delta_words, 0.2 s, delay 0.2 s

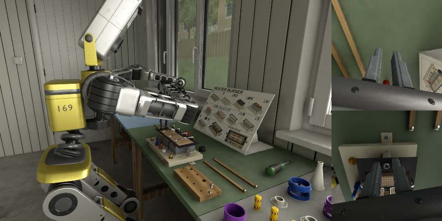R -9 316 968, -2 100 1, 81 1 59, 19. L 91 317 1179, 0 100 0, 100 0 1, 17. Base. Camera 398, 0 23 97, 100 1 0

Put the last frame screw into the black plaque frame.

R up 15 tipaway 0 open 5 L right 0 B500500500
